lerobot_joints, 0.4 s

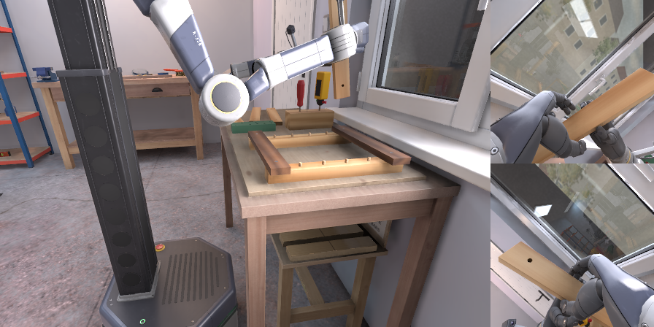R joints 25 36 -38 79 101 -40 12, 606 -6 1117, 0 100 0, 99 0 17, 43, tips 15 17 124, 23 75 126, 6 75 125, -10 42 56, -22 41 51. L joints 22 32 -32 73 105 -44 2, 610 19 1079, 1 -100 1, -99 -1 -16, 61, tips 15 -9 125, 23 -86 126, 6 -84 125, -10 -40 66, -22 -39 59. Torso joints 612. Base. Camera 195 -821 1065, 13 91 -39, 99 -15 -2
{"right_j1.pos": 24.6, "right_j2.pos": 35.7, "right_j3.pos": -37.5, "right_j4.pos": 78.6, "right_j5.pos": 100.5, "right_j6.pos": -40.2, "right_j7.pos": 11.6, "right_grip.pos": 45, "right_thumb_x.pos": 14.8, "right_thumb_y.pos": 16.8, "right_thumb_z.pos": 124.3, "right_index_x.pos": 23.3, "right_index_y.pos": 74.6, "right_index_z.pos": 125.7, "right_middle_x.pos": 5.9, "right_middle_y.pos": 74.6, "right_middle_z.pos": 125.2, "right_ring_x.pos": -9.9, "right_ring_y.pos": 42.2, "right_ring_z.pos": 56.0, "right_little_x.pos": -21.9, "right_little_y.pos": 41.5, "right_little_z.pos": 50.9, "left_j1.pos": 22.4, "left_j2.pos": 32.0, "left_j3.pos": -32.2, "left_j4.pos": 73.5, "left_j5.pos": 104.5, "left_j6.pos": -43.7, "left_j7.pos": 1.8, "left_grip.pos": 63, "left_thumb_x.pos": 15.3, "left_thumb_y.pos": -8.7, "left_thumb_z.pos": 124.6, "left_index_x.pos": 23.2, "left_index_y.pos": -85.7, "left_index_z.pos": 125.8, "left_middle_x.pos": 6.4, "left_middle_y.pos": -83.5, "left_middle_z.pos": 125.4, "left_ring_x.pos": -9.8, "left_ring_y.pos": -40.4, "left_ring_z.pos": 66.3, "left_little_x.pos": -21.7, "left_little_y.pos": -39.5, "left_little_z.pos": 59.1, "t1.pos": 612.1, "forward.pos": 0.0, "left.pos": 0.0, "turn_left.pos": 0.0}

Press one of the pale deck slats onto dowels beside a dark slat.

{"right_j1.pos": 24.6, "right_j2.pos": 35.7, "right_j3.pos": -37.6, "right_j4.pos": 78.7, "right_j5.pos": 100.5, "right_j6.pos": -40.2, "right_j7.pos": 11.7, "right_grip.pos": 29, "right_thumb_x.pos": 16.1, "right_thumb_y.pos": 36.4, "right_thumb_z.pos": 121.1, "right_index_x.pos": 22.5, "right_index_y.pos": 64.8, "right_index_z.pos": 124.2, "right_middle_x.pos": 5.7, "right_middle_y.pos": 65.1, "right_middle_z.pos": 122.5, "right_ring_x.pos": -10.4, "right_ring_y.pos": 41.7, "right_ring_z.pos": 56.6, "right_little_x.pos": -21.6, "right_little_y.pos": 41.5, "right_little_z.pos": 50.7, "left_j1.pos": 21.2, "left_j2.pos": 32.0, "left_j3.pos": -32.3, "left_j4.pos": 73.5, "left_j5.pos": 104.3, "left_j6.pos": -42.3, "left_j7.pos": 1.9, "left_grip.pos": 51, "left_thumb_x.pos": 15.3, "left_thumb_y.pos": -15.0, "left_thumb_z.pos": 124.6, "left_index_x.pos": 23.2, "left_index_y.pos": -79.8, "left_index_z.pos": 125.8, "left_middle_x.pos": 6.4, "left_middle_y.pos": -75.4, "left_middle_z.pos": 125.5, "left_ring_x.pos": -9.8, "left_ring_y.pos": -40.4, "left_ring_z.pos": 66.4, "left_little_x.pos": -21.5, "left_little_y.pos": -39.5, "left_little_z.pos": 59.2, "t1.pos": 612.1, "forward.pos": 0.0, "left.pos": 0.0, "turn_left.pos": 0.0}
